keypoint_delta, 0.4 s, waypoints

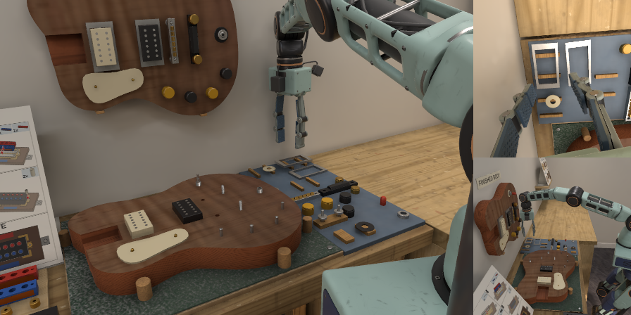R 125 316 953, 0 100 -1, 61 -1 -79, 59. Base. Camera 412, -2 36 93, 100 5 0

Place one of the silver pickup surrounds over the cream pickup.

R513535516511499509486500493 B500500500
